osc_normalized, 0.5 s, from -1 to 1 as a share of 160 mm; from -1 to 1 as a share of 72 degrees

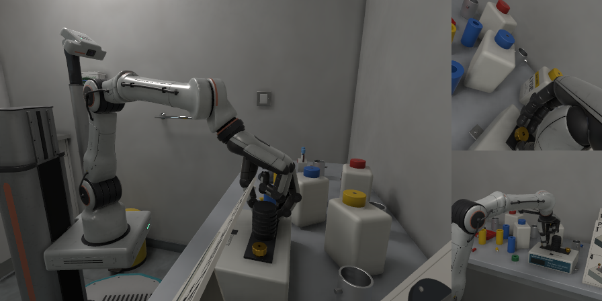R 605 -341 958, 1 -10 -100, 99 -15 2, 21, tips 15 45 176, 34 87 177, 8 86 177, -14 59 80, -31 59 72. Base. Camera 488 -845 1224, 4 97 -23, 100 -4 0

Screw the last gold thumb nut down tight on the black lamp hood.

[0.001, -0.004, -0.002, -0.001, 0.041, 0.376, 0.65, 0.001, -0.007, -0.002, 0.000, 0.000, 0.000, 0.000, 0.006, 0.000, 0.004, 0.000, 0.006, 0.000, 0.000, 0.000, 0.000, 0.000, 0.000]
